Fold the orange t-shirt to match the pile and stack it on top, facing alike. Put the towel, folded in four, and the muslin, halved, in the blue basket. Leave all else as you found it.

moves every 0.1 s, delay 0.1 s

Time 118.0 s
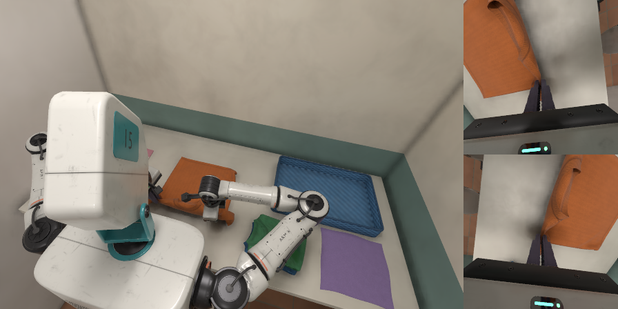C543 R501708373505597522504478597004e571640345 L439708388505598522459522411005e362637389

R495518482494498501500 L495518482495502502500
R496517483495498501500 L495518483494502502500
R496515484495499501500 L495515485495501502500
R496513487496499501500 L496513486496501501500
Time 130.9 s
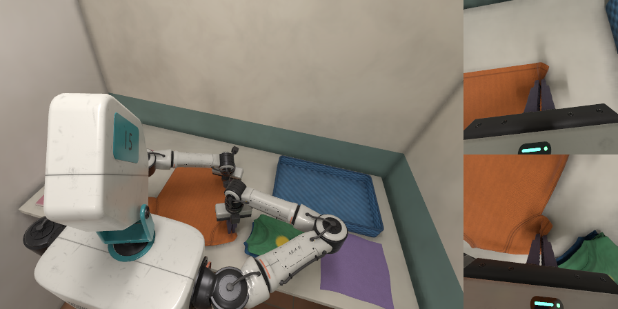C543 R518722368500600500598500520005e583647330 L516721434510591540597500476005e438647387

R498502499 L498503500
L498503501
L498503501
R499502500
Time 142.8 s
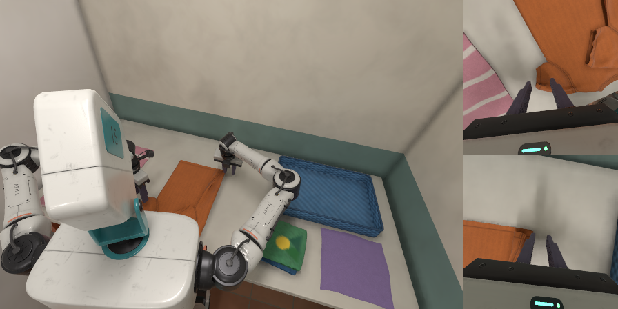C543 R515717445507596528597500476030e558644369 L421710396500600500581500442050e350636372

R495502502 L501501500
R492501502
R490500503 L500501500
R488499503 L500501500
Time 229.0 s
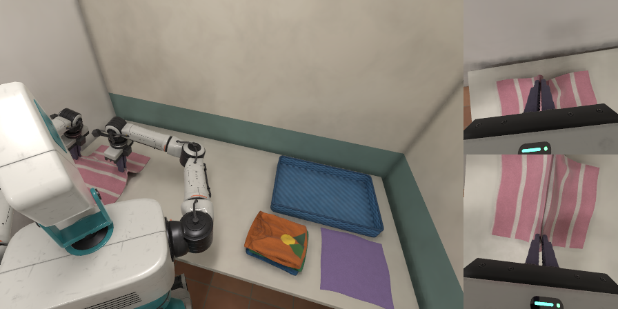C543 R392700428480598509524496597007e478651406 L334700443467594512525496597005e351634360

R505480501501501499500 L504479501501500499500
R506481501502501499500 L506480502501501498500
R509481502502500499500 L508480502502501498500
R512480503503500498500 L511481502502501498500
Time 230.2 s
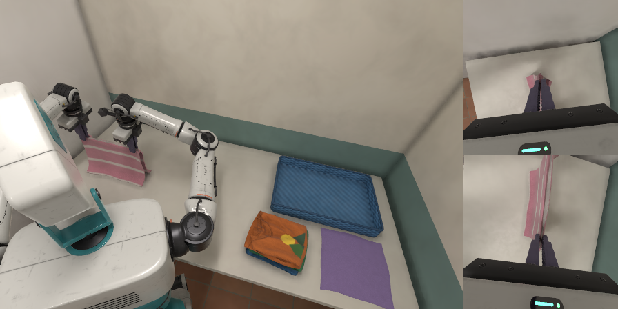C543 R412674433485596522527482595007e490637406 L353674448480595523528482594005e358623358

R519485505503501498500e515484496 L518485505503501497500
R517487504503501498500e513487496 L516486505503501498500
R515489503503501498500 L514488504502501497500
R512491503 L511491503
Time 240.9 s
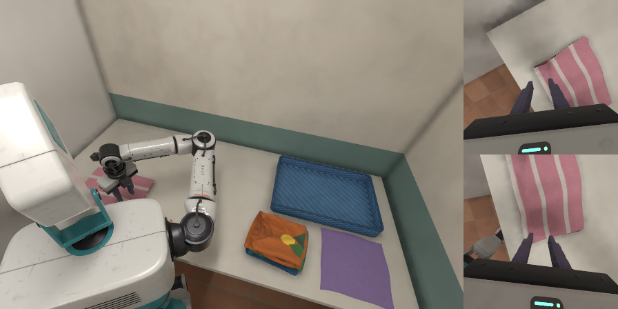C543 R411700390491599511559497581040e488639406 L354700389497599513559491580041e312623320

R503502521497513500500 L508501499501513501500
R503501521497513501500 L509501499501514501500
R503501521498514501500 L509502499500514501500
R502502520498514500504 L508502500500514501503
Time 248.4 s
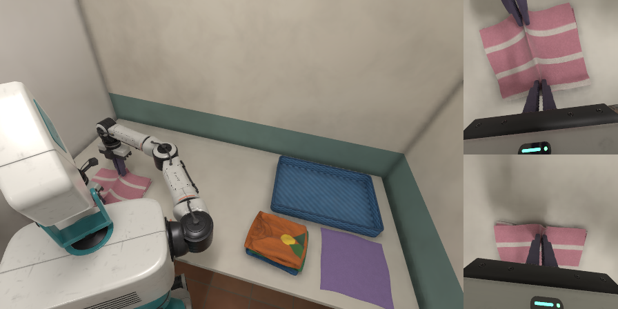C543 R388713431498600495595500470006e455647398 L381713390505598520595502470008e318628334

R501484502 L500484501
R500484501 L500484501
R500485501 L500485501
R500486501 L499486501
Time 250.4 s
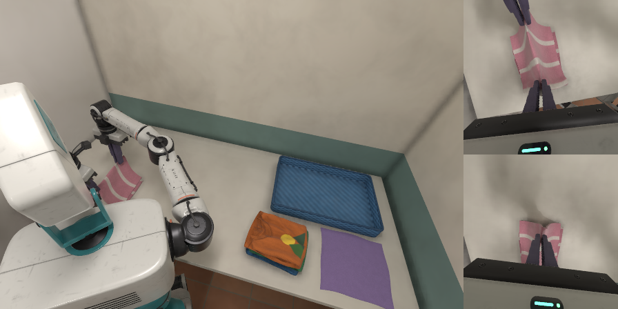C543 R390693431499600495595499469006e453638396 L381693391505598520595502469008e319621330

R503483499500501500500 L500483500500501500500
R504484499500501500500 L500484500
R504486499500502500500 L500486500500501500500e502492497
R504488499500502500500 L500488500500502500500
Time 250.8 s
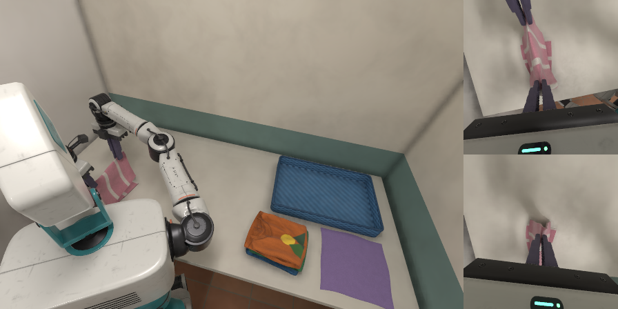C543 R391686431499600495594499467006e454634395 L381686391505598520595501468008e320618329

R505490498500502500500 L500490500500503500500
R507491497500504500500 L500491501499504500500
R509491496500506500500 L500491502499506500500
R511491495500508500500 L501491502499508501500
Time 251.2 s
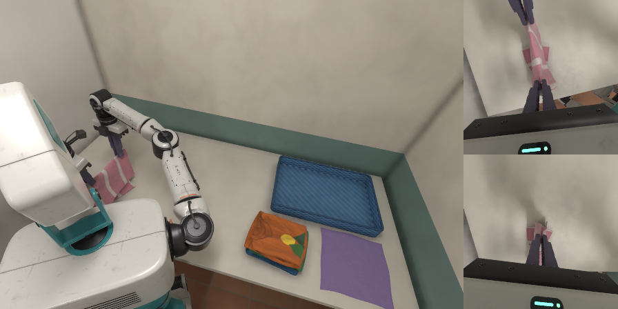C543 R394682430499600495592499461006e459632397 L381682391507598519592501462008e320617328

R513492494500510500500 L500492503500510501500
R514492493500512500500 L500492504500512501500
R515492492500513500500 L500492504499513500500
R515492491500513500500 L501492504499514500500
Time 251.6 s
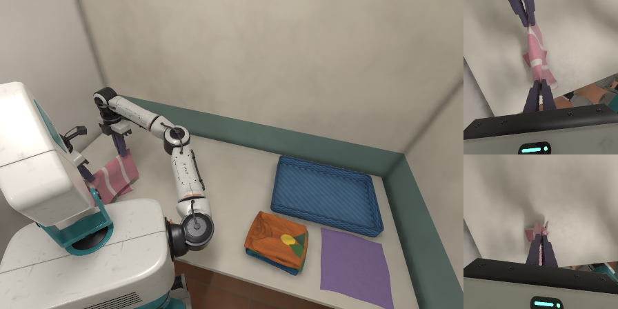C543 R400678427498600496584500446006e469630401 L380678393509598517584501446008e321617329

R516493491499514500500 L500493504499514501500
R516493491499514500500 L500493504499515501500
R516493491499514499500 L500494505499515500500
R516494491499514499500 L500494504500514500500
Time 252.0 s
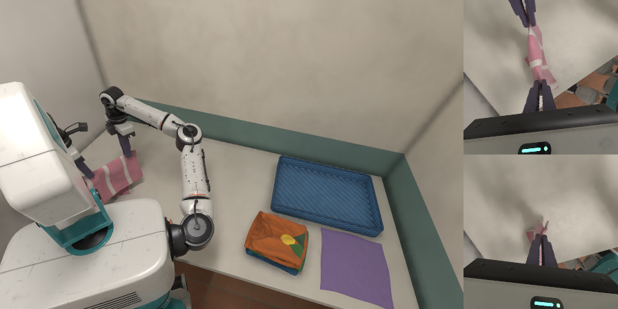C543 R406676424497600497573500431006e476629402 L381676395511598513572501431007e321618331

R515495491500513500500 L500495504500513500500
R513495492500512500500 L500495504500512500500
R511495493499511500500e515492498 L501496503500511500500
R510496494499509500500e514490497 L500496503500510500500
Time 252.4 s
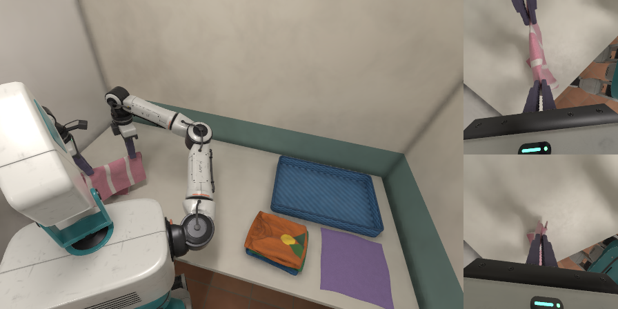C543 R413673420496600497556500417006e486626403 L381673396514598511556501417007e322620334

R508497495500507500500e511491497 L500497502500508500500
R506498497500505500500e506493498 L500498502500505500500
R503499499e503496499
R501499500499501500500 L499500500500501500500
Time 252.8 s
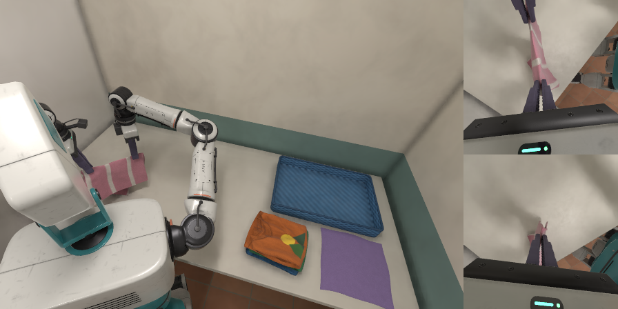C543 R416672419495600498549500413006e489623402 L381672397515598509549501413007e323620335

hold
hold
L500499500
hold
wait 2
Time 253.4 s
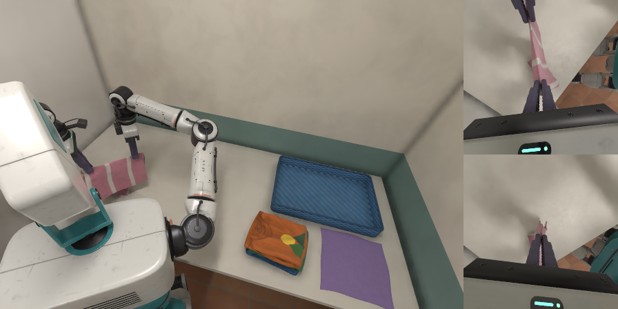C543 R416672419495600497549499413006e489623402 L381672397515598509549501413007e323620334

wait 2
R499501503500498500500 L501501500500498500500
R498502506501496500500 L502502501500496500500
R497502508501494499500 L503502502500494501500
R496502510500492499500 L504502503500493501500
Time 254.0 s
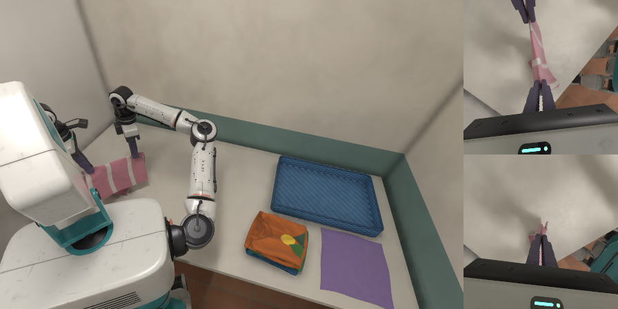C543 R415673421496600497554500416006e488624402 L381673398514599510554501416007e324619335

R495503512500491500500 L505502503500492500500
R494503513501490500500 L505503504500490499500e504495500
R493503513501489500500 L505503504500489500500
R493503514500489500500 L506502504501489500500
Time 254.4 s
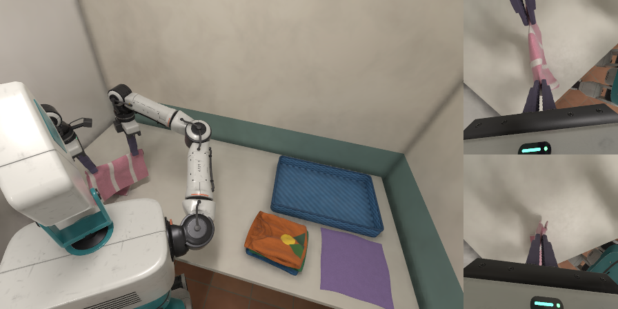C543 R412674426497600497566500425006e482625402 L383674399512599512566501425007e326618336

R493504516501489500500 L506503504501488500500
R493504516501488500500 L506504504501487499500
R493504516501488500500 L506504504501487499500
R493504516501488500500 L506504504501488500500
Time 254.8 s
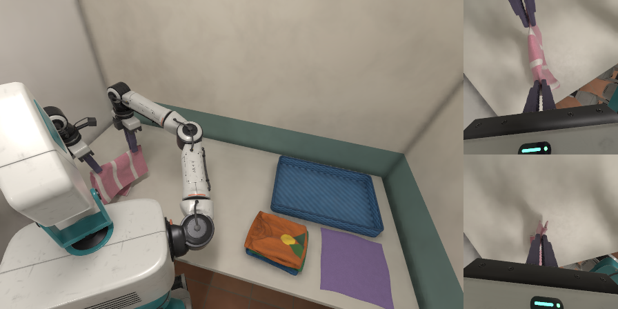C543 R409676433498600497578500438006e475627401 L386676401510598515579501438007e327616337

R493504515501488500500 L506504504501489500500
R493505514500489500500 L506504503501489499500
R493505513500490500500 L505504503501489499500
R494505512501490500500 L505505503501490499500
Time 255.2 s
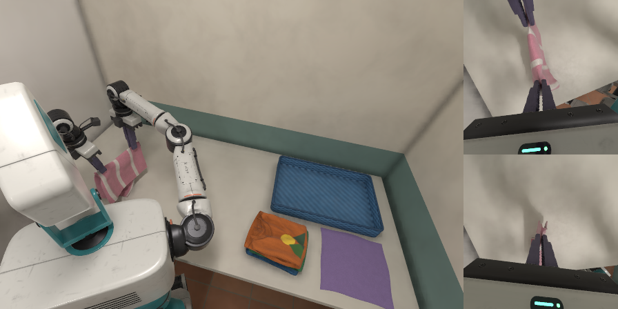C543 R406678439498600496588499452006e466629399 L388678403508598518588501452007e329615338

R495505510501491500500 L505505503501491499500
R495505509501493500500 L504505502500492500500
R496506507501494500500 L503506501500494500500
R497506504501495500500 L502506500500496500500
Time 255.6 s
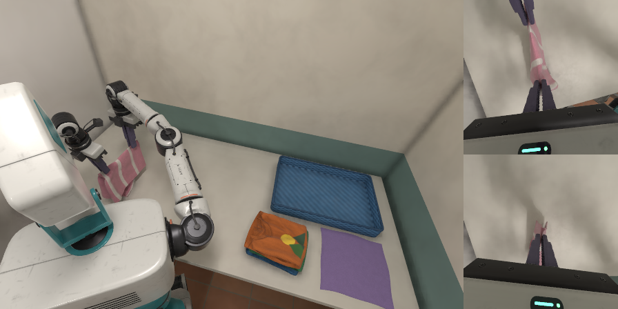C543 R404680443499600496593500463006e459630397 L390680404507598519593501463007e331615339

R498506501 L502507498500497500500
R497508499500498500500 L501508497500497500500
R497510497500498500500 L500510496
R497512495500498500500 L499512494500498500500
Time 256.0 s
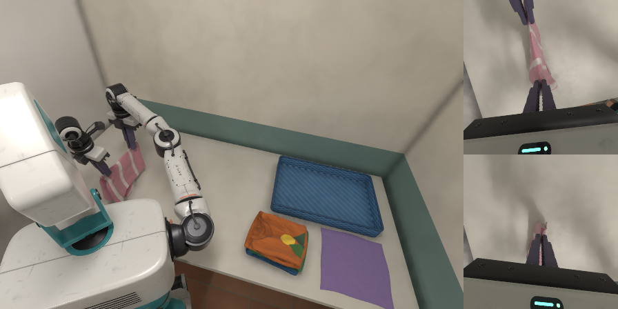C543 R403683443499600496594500466006e459631397 L391683403506598520594501466007e331615340

R497513493500498500500 L499513491500498500500
R497514492 L499514490500498500500
R496514491500499500500 L498514490500498500500
R497515490500499500500 L498514490500498500500e495501496
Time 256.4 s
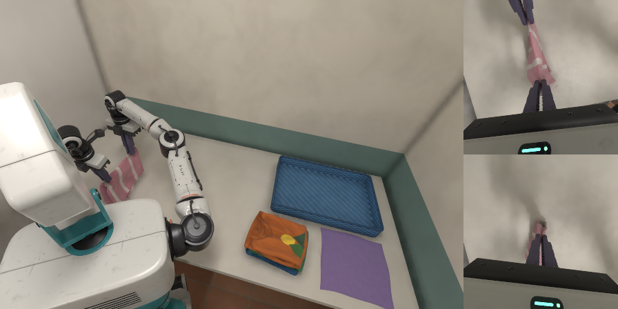C543 R401690439499600497595499469006e463635400 L390690399505598520595501469007e328617338

R497514490500498500500 L498514490e495500496
R497513491 L498513490
R497512492 L498512491499499500500
R497511493500499500500 L498511492
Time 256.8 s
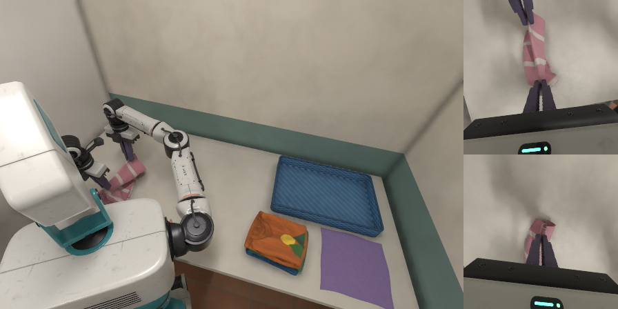C543 R400696435500600497596499470006e466637401 L390696395505598520595501470007e326618337

R498508495 L499508493500499500500
R499505496 L499505495
L499503498500499500500
R500501500
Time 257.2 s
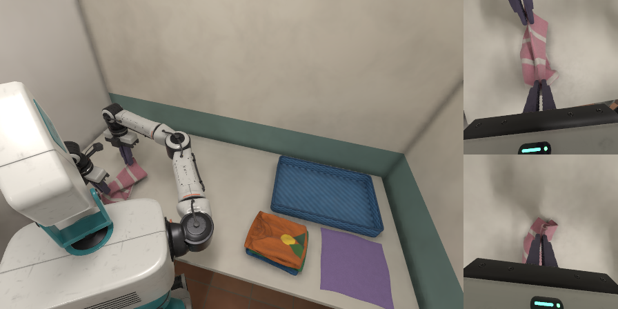C543 R399698433500600497596499471006e467638402 L389698393505598520596501471007e325619337

hold
hold
hold
R503502499501500502500 L503502499500500501500
R507505499502500503500 L505504498500500503500
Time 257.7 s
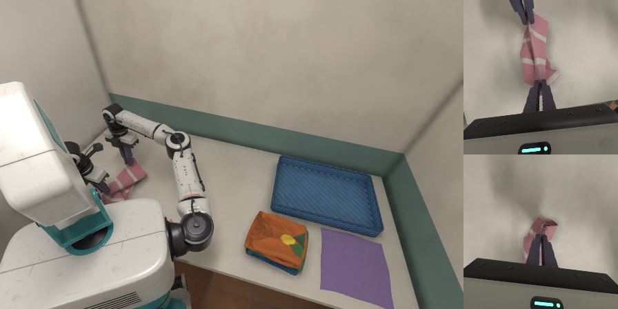C543 R400699433498600497596501471006e468638402 L390699393505598520596501471007e326619337

R511507498502500504500 L508507498501499505500
R512508497502500505500 L509508498502499506500
R513509497503500506500 L510509497502500506500
R514509497503500506500 L511510497502500506500
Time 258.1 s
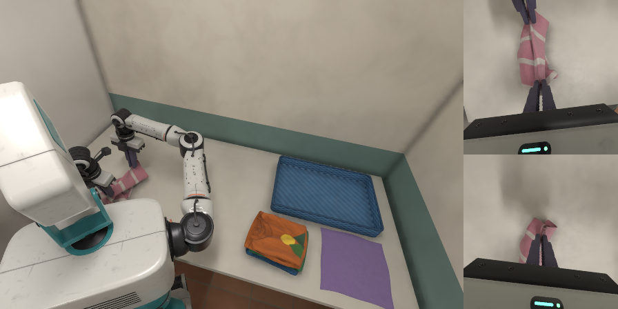C543 R405702432491600501595509471006e481640405 L394702392496597522595510472007e332617342

R515510496503500506500 L511510496501500506500
R515510496503500506500 L511510496501500507500
R515510496503500506500 L513510496502500507500
R516510496503500507500 L514510496502500507500
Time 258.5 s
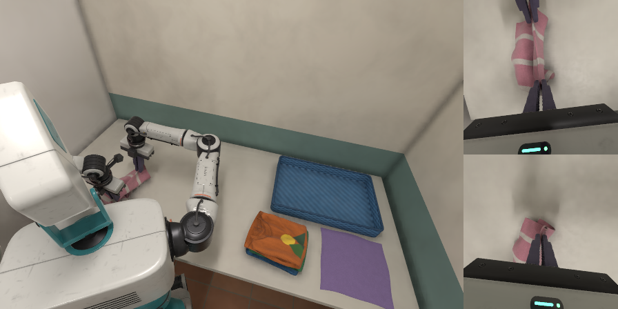C543 R411707430482598506594519472006e496644406 L399707390487596524594520472007e343615348

R518511496503500508500 L515510495502500508500
R519512495503500508500 L516511495503500509500
R519511495503501508500 L516510496502500508500
R517510496503501507500 L515509496502500507500
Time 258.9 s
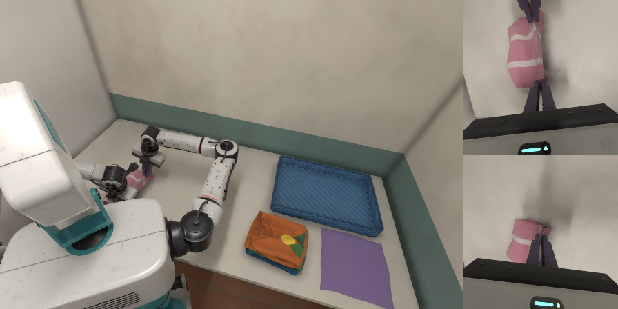C543 R420712428470595510591532472006e513648404 L406711389475593527591533473007e358615354

R513507497502500505500 L512507496501500505500
R510505497501500503512 L509504497501500503510
R507502498500500500500 L506502498
R505501499499500497529 L505501498499500498528
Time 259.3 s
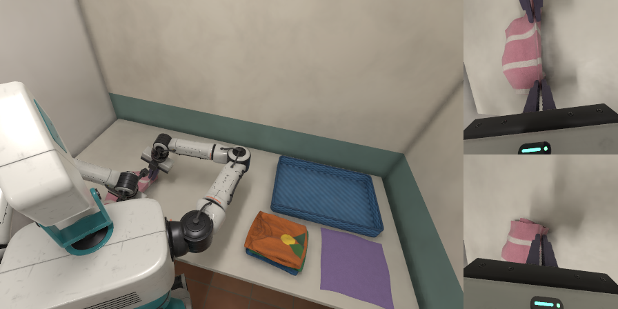C543 R424714427465593512589537473015e521650401 L410713388470591529589538473007e366616357

R504500499499500495500 L504500499499500496500
R504499499499500495500 L504499499499500495500
R507499498498500495500 L507499498498500495500
R510499497498500495500 L511499497498500495500e497499499
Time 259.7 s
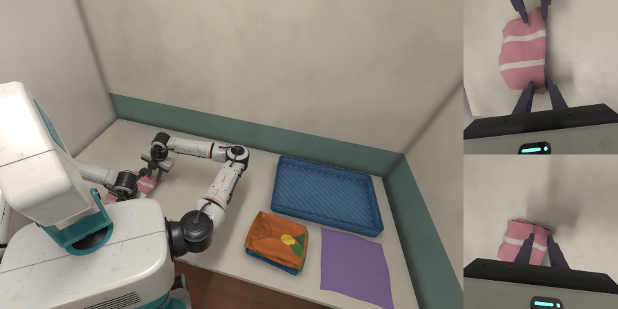C543 R427714426472595510591530472035e519649402 L413713387476593527591531473035e363617357

R513497496499500495500 L514498497499500495500
R515496495499500495500 L515496496499500495500
R513495496499500496500 L512495496499500496500
R509495498499500496503 L509494497499500496503
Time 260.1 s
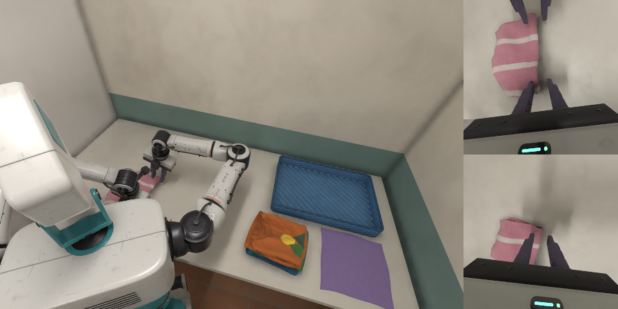C543 R432712425478597509593523472035e520647401 L418712386483595525593524472035e363616356

R503493500499500495500 L502491499498500495500
R496491501499499495505 L495488500498500495504
R489488503499499495500e479489507 L489483501498500496500
R485485504499500495500e476486507 L484478502498499496500
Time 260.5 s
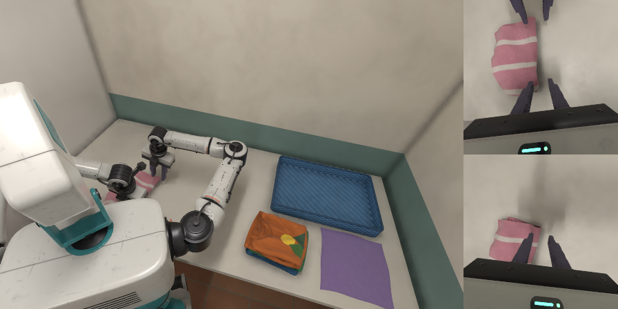C543 R431708425485599508595516472040e514644403 L417706385489597523594517472039e355615354

R483483505500500495500 L481476502498499496500
R481484505500500496504 L479476501498499496505
R481484505501500496500 L479476502498499497500
R483486505501499496500 L481478502498499498500
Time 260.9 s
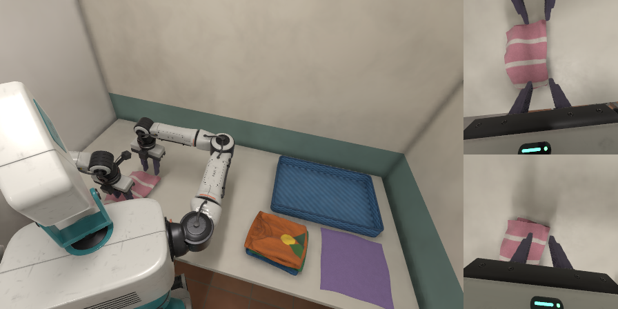C543 R423701427492599508596510472044e502638405 L408696386495598520596510473044e343613347

R486489504 L485482502498500498500
R490492503500500499500 L489487501498500498500
R495495502 L494494500
R498498501500500500503
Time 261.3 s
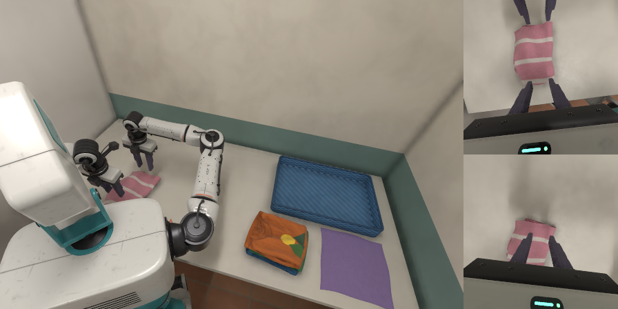C543 R419697428495600508596507473044e495636405 L403690386498598518596507473044e337613343

hold
hold
hold
hold
